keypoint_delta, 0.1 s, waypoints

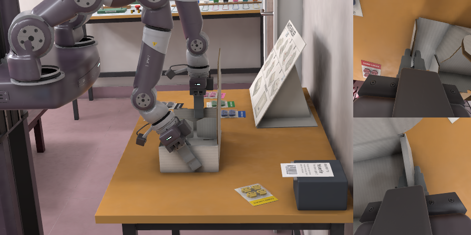R 16 624 1429, 55 83 -6, -10 0 -100, 13. L 38 591 1738, -3 100 1, -10 1 -100, 10. Base. Camera 652, -2 33 94, 100 5 0

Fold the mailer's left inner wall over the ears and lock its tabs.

R499508501505496494507496506 L497503487507500532505496512 B500501500
